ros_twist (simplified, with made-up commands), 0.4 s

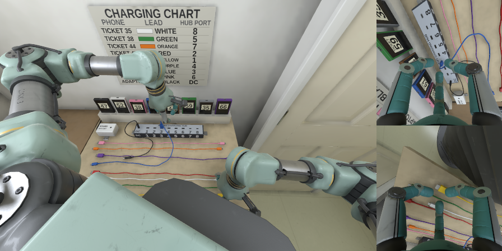R 288 -18 30, 0 0 -100, -44 90 0, 26, tips 0 -21 133, 18 10 132, -18 11 132. L 426 300 165, 21 -1 -98, -83 -53 -17, 26, tips 0 21 146, 18 -10 147, -18 -10 147. Base. Head 27 50. Camera 94 37 597, 57 29 -77, 45 -89 0

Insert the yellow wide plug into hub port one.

right_twist: {linear: {x: -0.001, y: -0.001, z: -0.054}, angular: {x: 0.00, y: 0.00, z: 0.00}}
right_gripper: {position: 0.026}
right_thumb: {thumb_x: 0.000, thumb_y: 0.000, thumb_z: 0.000}
right_index: {index_x: 0.000, index_y: 0.000, index_z: 0.000}
right_middle: {middle_x: 0.000, middle_y: 0.000, middle_z: 0.000}
left_twist: {linear: {x: 0.004, y: -0.165, z: 0.027}, angular: {x: -0.21, y: -0.38, z: -0.98}}
left_gripper: {position: 0.026}
left_thumb: {thumb_x: 0.000, thumb_y: 0.000, thumb_z: 0.000}
left_index: {index_x: 0.000, index_y: 0.000, index_z: 0.000}
left_middle: {middle_x: 0.000, middle_y: 0.000, middle_z: 0.000}
cmd_vel: {linear: {x: 0.000, y: 0.000}, angular: {z: 0.000}}
head: {pan: 0.00, tilt: 0.00}
